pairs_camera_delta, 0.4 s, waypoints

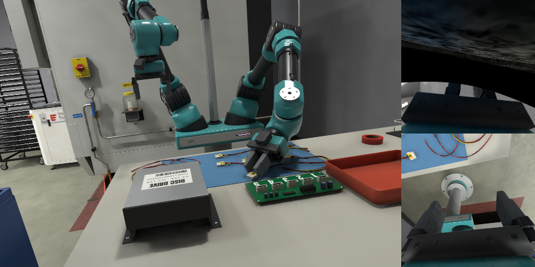R -159 -134 800, 11 96 26, -99 13 -8, 94. L 143 92 633, -60 70 -39, 65 14 -75, 22. Camera 1142, -11 -96 -26

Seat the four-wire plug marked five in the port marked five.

L: position x=-10 y=-30 z=-6 rotation rx=-5.2 ry=+21.6 rz=-12.5 grip=-22
